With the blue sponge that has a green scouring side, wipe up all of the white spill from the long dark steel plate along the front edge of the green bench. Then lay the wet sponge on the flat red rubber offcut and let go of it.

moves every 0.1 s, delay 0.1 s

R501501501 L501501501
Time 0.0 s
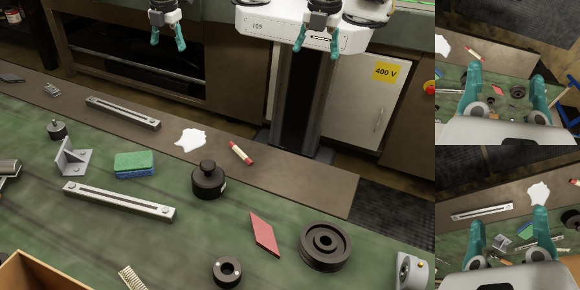C541 R464603471500600500588500453072e506507521 L553591436500600500588500453072e595502491

R501503501 L501503501
R501508501e500507500 L501508501e500508500
R500515500e500516500 L500516500e500516500
R500523500e500523500 L500524500e500523500
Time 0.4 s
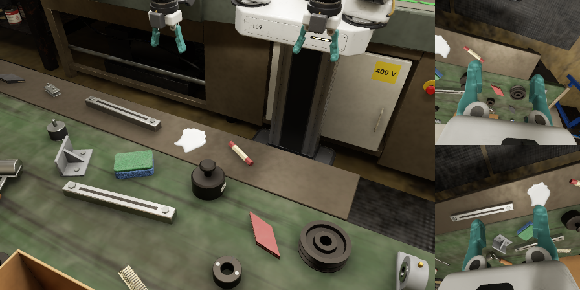C541 R464606472500600500588500453072e506510521 L553595436500600500588500453072e595505491

R500529500e499525499 L500529501e499524499
R501530501e499525499 L501529501e499524499
R501526501e500524500 L501526501e500524500
R501524501e501523500 L501524501e500524500
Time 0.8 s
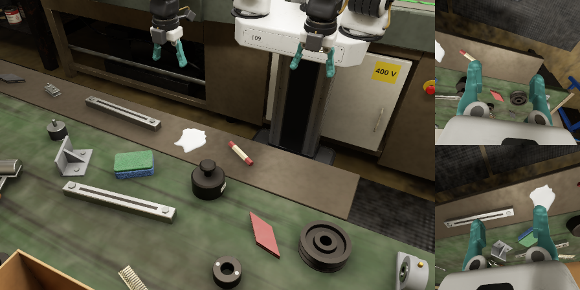C541 R464616471500600500588500453072e506520520 L553605436500600500588500453072e595514490

R501523501e501523500 L501524501e500523500
R501524501e500523500 L501524501e500523500
R500524501e500523501 L501524500e500523500
R500523501e500523501 L500523500e501523500
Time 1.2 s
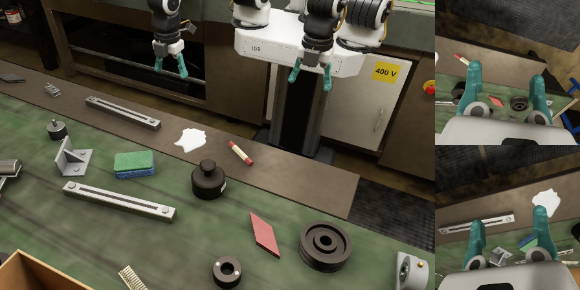C541 R464626472500600500588500453072e506529520 L553614436500600500588500453072e595524490

R500522500e501523501 L500522501e501523501
R501519500e502522502 L501519501e502523503
R501513501e502517503 L501513501e502518503
hold
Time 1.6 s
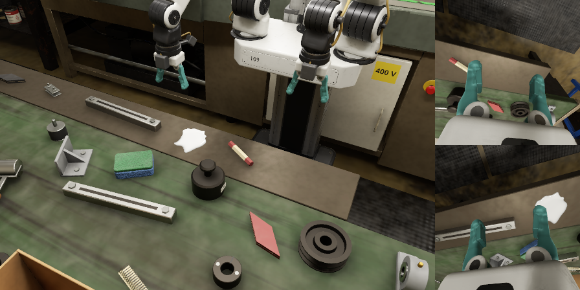C541 R464633471500600501588500453072e506537521 L553621436500600500588500453072e595532491

hold
hold
hold
hold
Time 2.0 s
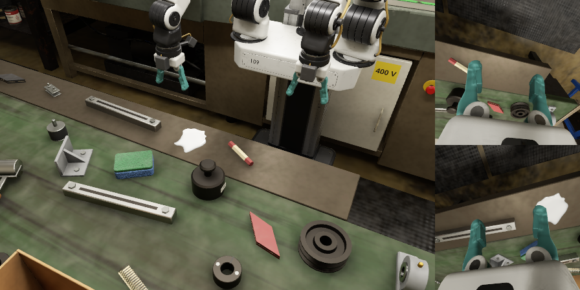C541 R464633472500600500588500453072e506537521 L553621436500600500588500453072e595532491

R500502487499506505500
R500503473497513511500
R499505457495520516500
R499506449493524520500
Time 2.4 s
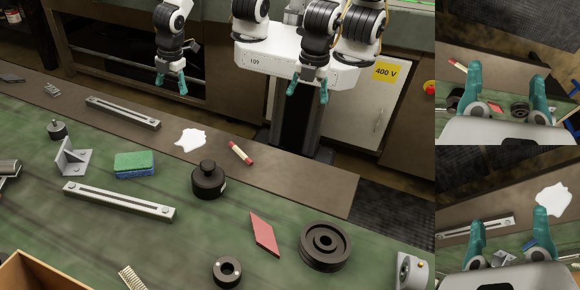C541 R463634463489599499580508441072e507539517 L553621436500600500588500453072e595532491

R498506443490526521500
R499506442488526522500
R498506443486525521500
R499506442484525521500
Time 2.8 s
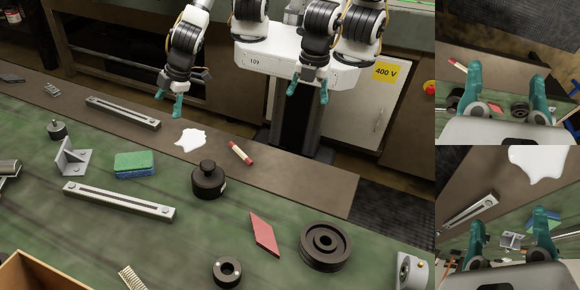C541 R462636441461592495552517416072e514546502 L553621436500600500588500453072e595532491

R499507442483524517500
R500509443483523513500
R500510452485519507500
R500510465489514503500
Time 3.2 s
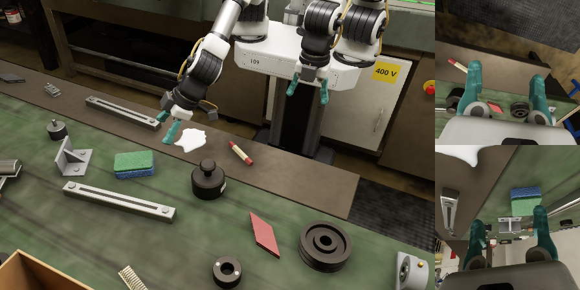C541 R461639420443582492521506402072e520561487 L553621436500600500588500453072e595532491

R500506481493508501500
R500503493
hold
hold
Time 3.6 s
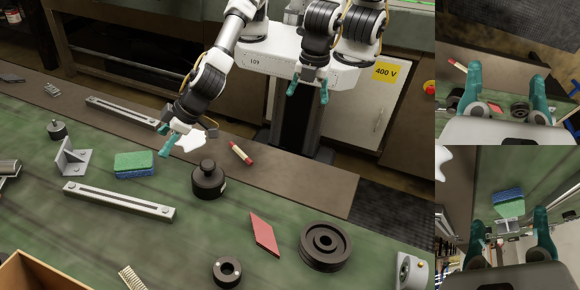C541 R461640415442581492514500401072e521565484 L553621436500600500588500453072e595532491

hold
hold
hold
R500501501
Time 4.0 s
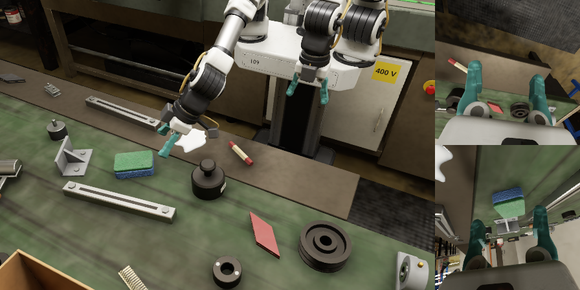C541 R461640415442581491515500401072e521565484 L553621436500600500588500453072e595532491

hold
hold
R490508499
R479516497
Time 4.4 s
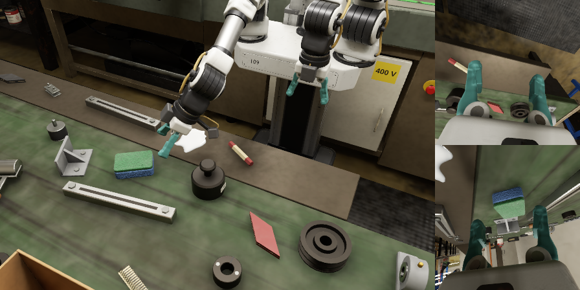C541 R460641414442581491515500401072e520566484 L553621436500600500588500453072e595532491

R472525496
R473527495
R479526496
R485522498
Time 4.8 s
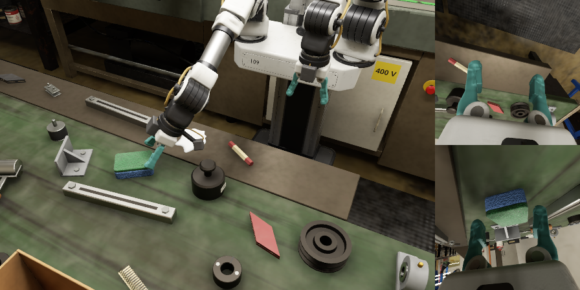C541 R450651413442581492514500401072e513575480 L553621436500600500588500453072e595532491

R492514500
hold
hold
R500500501500500501469
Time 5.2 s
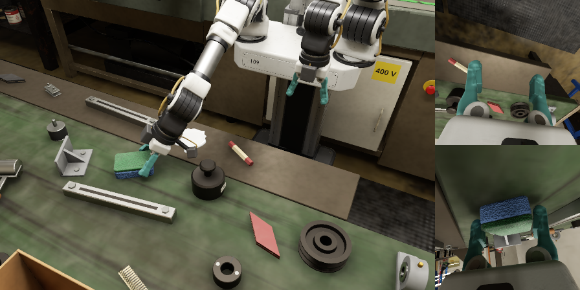C541 R448654412442581492514500401072e512578479 L553621436500600500588500453072e595532491

hold
R500501500500500500500
R501501500
hold
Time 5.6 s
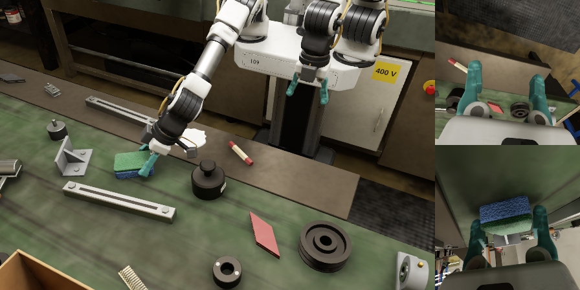C541 R448654412442581492514500401061e512579479 L553621436500600500588500453072e595532491

hold
hold
hold
R500501501
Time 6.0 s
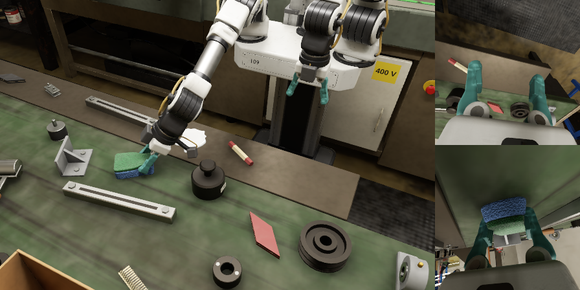C541 R448654412442581492514500401043e512578479 L553621436500600500588500453072e595532491

hold
hold
R501487501
R504474502500498500500
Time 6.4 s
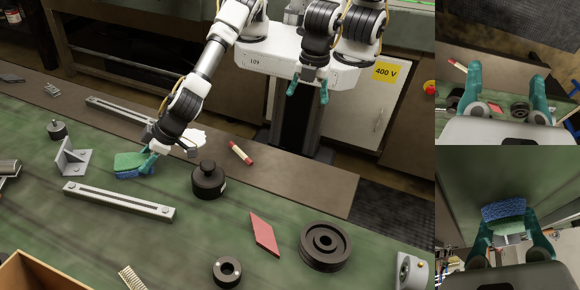C541 R448653412442581492514500401042e512578480 L553622436500600500588500453072e595532491

R518466507500492499500
R535471514501486498500
R549482518501481498500
R555493520501478498500
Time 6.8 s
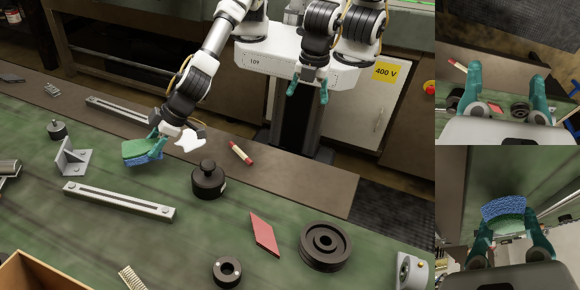C541 R459642416445582483530500405042e519561487 L553621436500600500588500453072e595532491

R557500521500477499500
R558502522500476500500
R558505522499476501500
R555509521499478502500
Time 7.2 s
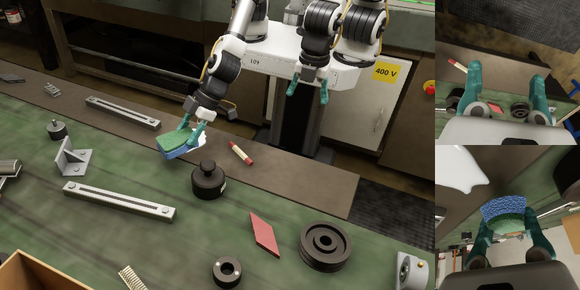C541 R481642424453582466559500419042e530549497 L553621436500600500588500453072e595532491

R538518515500485501500
R521524508500492501500
R507520503500497500500
hold
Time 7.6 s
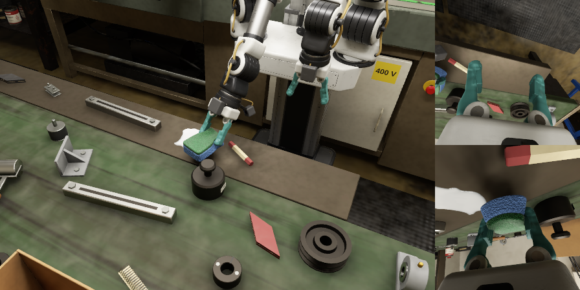C541 R491649428457581459570500428042e539551497 L553622436500600500588500453072e595532491

hold
hold
hold
R497510499
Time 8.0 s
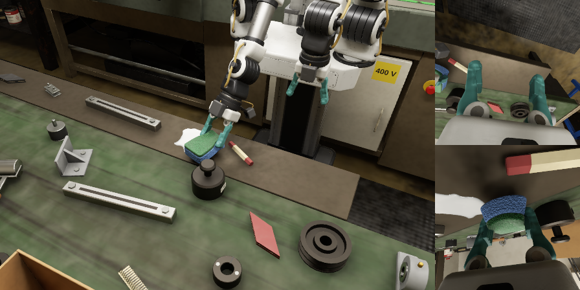C541 R492649428458581459570500428042e539551497 L553621436500600500588500453072e595532491

R494518499
R490518504
R487510511
R484504516
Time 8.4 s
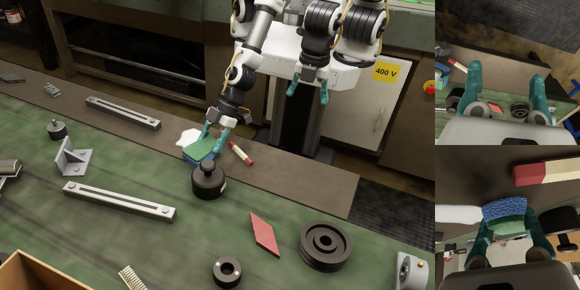C541 R488654429458581459570500428043e539554494 L553621436500600500588500453072e595532491

R482503518
R482502518
R483502518
R483501518
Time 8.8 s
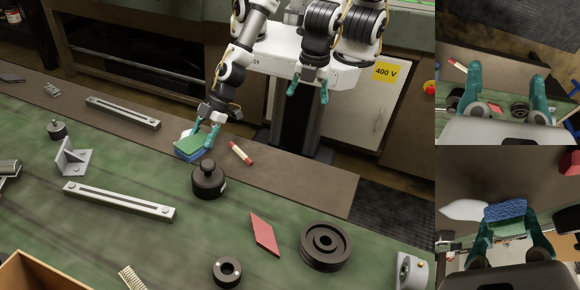C541 R482655435458581459570500428043e538554494 L553621436500600500588500453072e595532491

R483501518
R482502519
R482502519
R483501518501500500500
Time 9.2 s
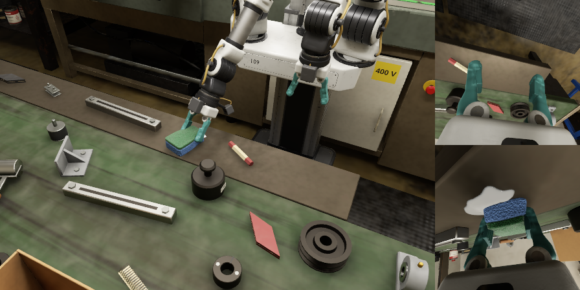C541 R476655441458581459570500428043e536553494 L553621436500600500588500453072e595532491

R484501519e495499500
R488501520
R494502522
R503501521
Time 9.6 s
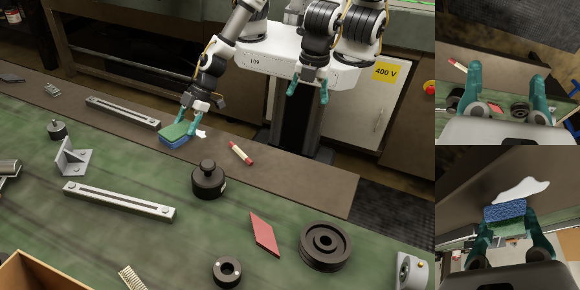C541 R471655449458581459570500428043e536552495 L553621436500600500588500453072e595532491

R510502519
R517501514
R520502509
R521502499
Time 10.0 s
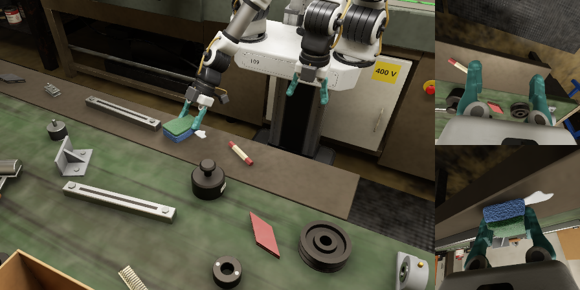C541 R476655454458581459570500428043e542552497 L553621436500600500588500453072e595532491

R519502491
R519501486
R518501484
R518501483
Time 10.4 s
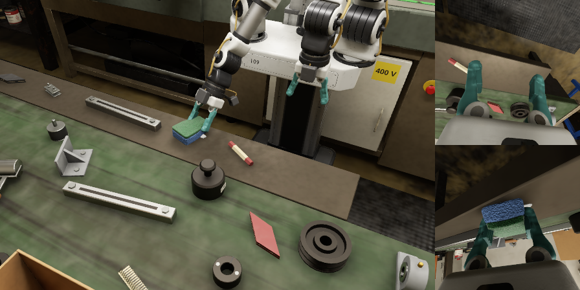C541 R483655449458581459570500428043e545552499 L553621436500600500588500453072e595532491

R518502483
R518501483
R517499484
R514488486
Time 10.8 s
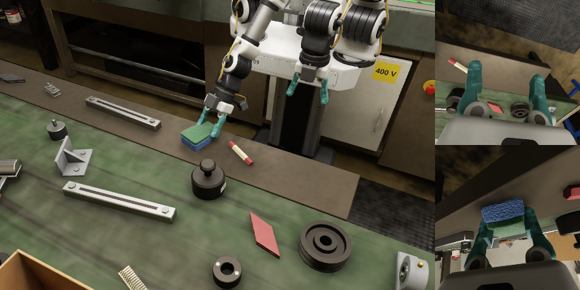C541 R489655443458581460570501428043e547552499 L553621436500600500588500453072e595532491

R511474489
R508456490
R507446489
R507444482500497500500
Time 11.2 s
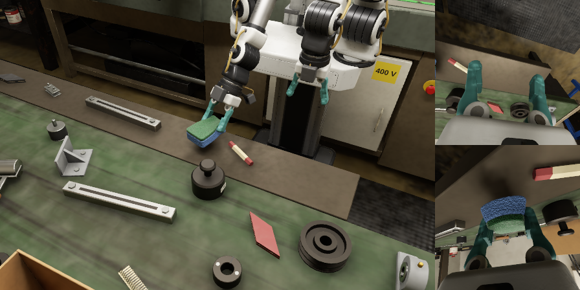C541 R493640438458581459570500428042e540543509 L553621436500600500588500453072e595532491

R509449475502492499500
R511465468502487499500
R513483465503484498500
R514497464502482498500
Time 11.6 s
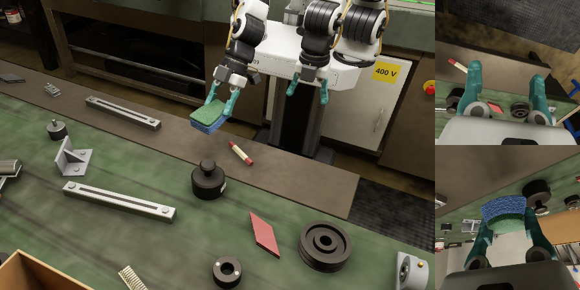C541 R497626427465583456579501439042e531539513 L553621436500600500588500453072e595532491

R514500464502481498500
R514501464501480499500
R514501464500480499500
R514502465499481499500
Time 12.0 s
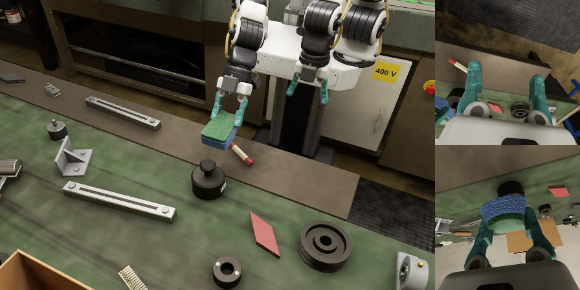C541 R502625413479585451592501461042e525543505 L553621436500600500588500453072e595532491

R513502465499481499500
R514501465498480499500
R514501464497480500500
R513501465496481500500
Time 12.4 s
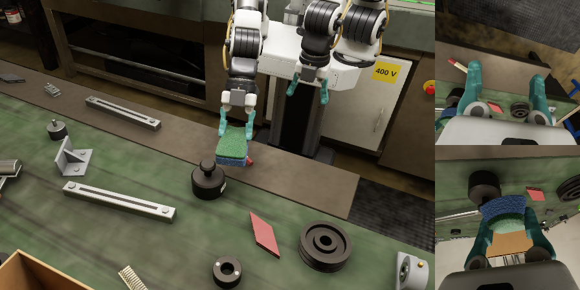C541 R507625399492584446599500486042e518549498 L553621436500600500588500453072e595532491

R513501466496482500500
R511501471496485500500
R509502478497488500500
R505502488497493500500
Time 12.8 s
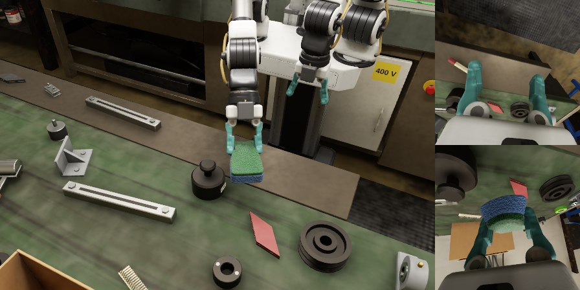C541 R511625387504582443600500506042e512557491 L553621436500600500588500453072e595532491

hold
R501501500
hold
hold
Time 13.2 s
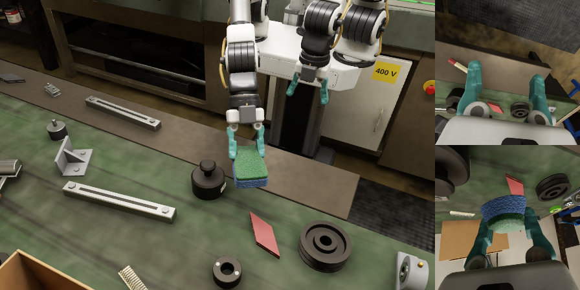C541 R512625386505581441600500509042e512558491 L553621436500600500588500453072e595532491

hold
hold
R501501501
hold
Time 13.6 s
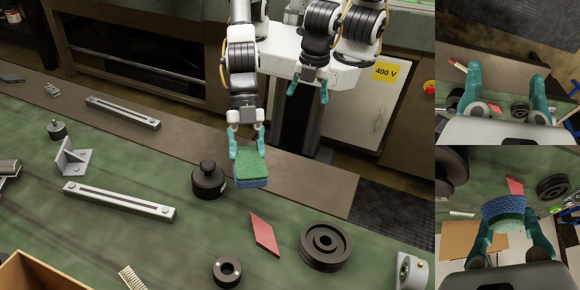C541 R512625386505581441600500509042e512558491 L553621436500600500588500453072e595532491

hold
hold
R505502490499500500500
R510505477498500500500
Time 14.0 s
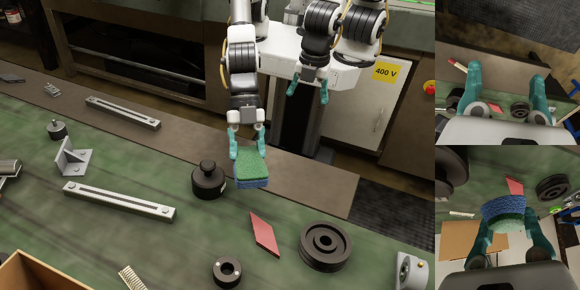C541 R512626385505581441600500509042e512559490 L553621436500600500588500453072e595532491

R516509463497500500500
R518513457496500500500
R517526462496500500500
R513539473
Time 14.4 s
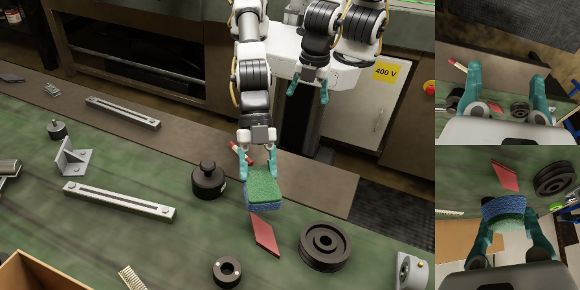C541 R519631370506579438600500509042e517576479 L553621436500600500588500453072e595532491

R507547486
R502545494
R500536499
R500525501
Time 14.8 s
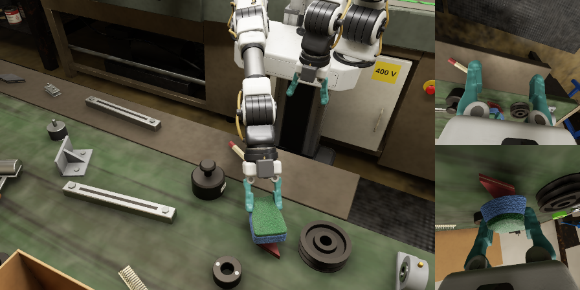C541 R520647366505578438600500509042e519592475 L553621436500600500588500453072e595532491

R500513501
R500505501499500501500
hold
hold
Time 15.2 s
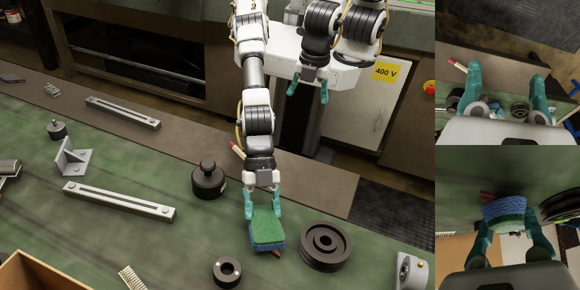C541 R520651366505578437600501509042e519593475 L553621436500600500588500453072e595532491

hold
hold
hold
R499500501
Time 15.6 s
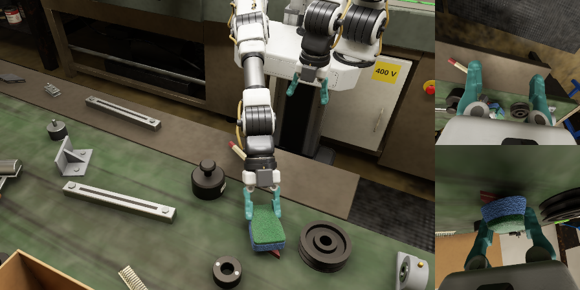C541 R520651366505578437600501509042e519593475 L553621436500600500588500453072e595532491

hold
hold
hold
R500500501500500500530
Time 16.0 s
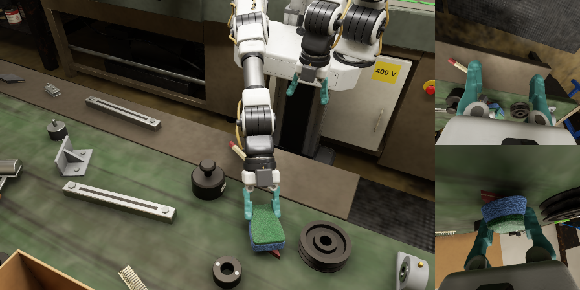C541 R520651366505578437600501509042e519593475 L553621436500600500588500453072e595532491

hold
hold
hold
hold
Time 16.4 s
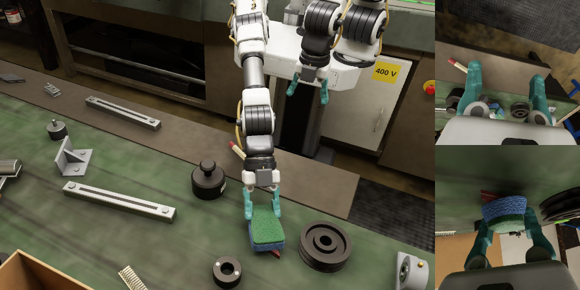C541 R520651366505578437600501509056e519594475 L553621436500600500588500453072e595532491

hold
hold
hold
R500495502
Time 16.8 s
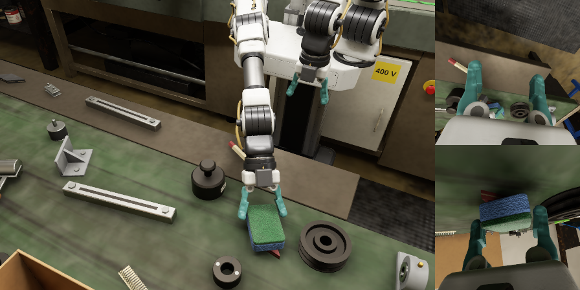C541 R520651366505578437600501509072e519594475 L553621436500600500588500453072e595532491

R500486502
R499472502
R498462504
R495456507
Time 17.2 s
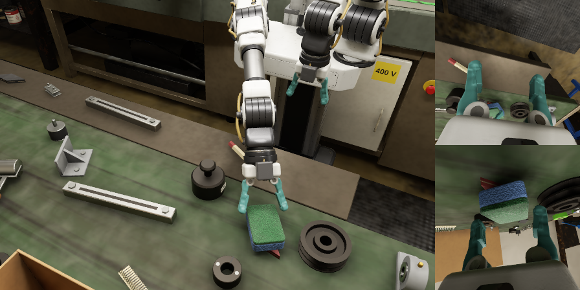C541 R520642366505578437600501509072e518587476 L553621436500600500588500453072e595532491

R492456512
R490461513
R491470512
R494482508
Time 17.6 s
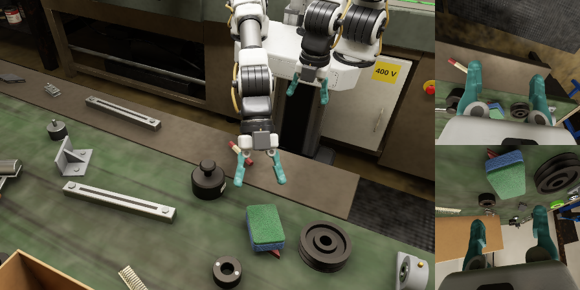C541 R517626370505577437600501509072e516573481 L553621436500600500588500453072e595532491

R497492504
hold
hold
hold
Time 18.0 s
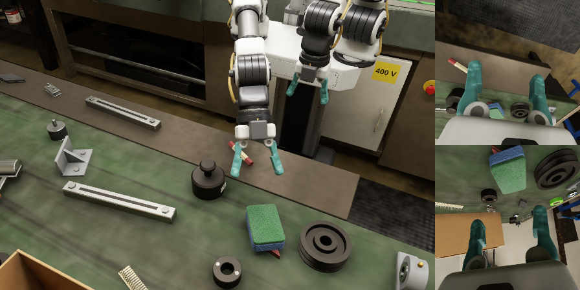C541 R516624371505578437600501509072e515571481 L553621436500600500588500453072e595532491

hold
hold
hold
hold
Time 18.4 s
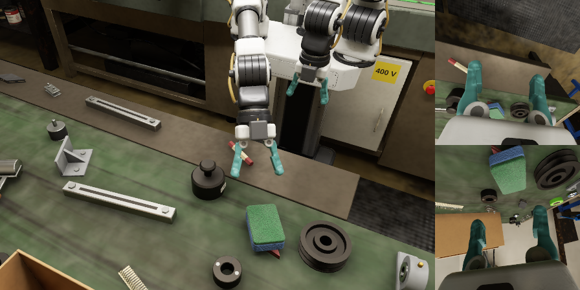C541 R516624371505578437600501509072e515571481 L553621436500600500588500453072e595532491

hold
hold
hold
hold
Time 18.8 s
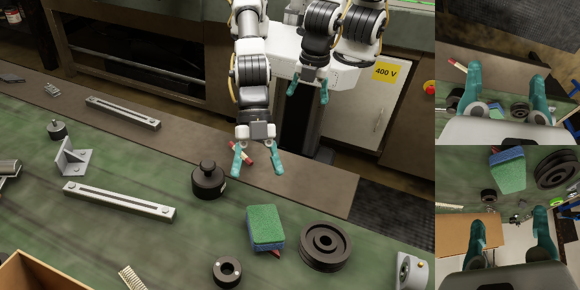C541 R516624371505578437600501509072e515571481 L553621436500600500588500453072e595532491

R500500501
hold
hold
hold
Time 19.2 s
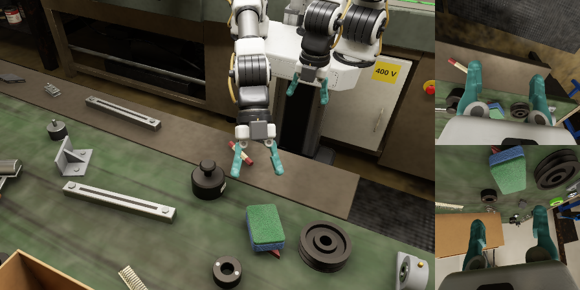C541 R516624371505578437600501509072e515571481 L553621436500600500588500453072e595532491

done
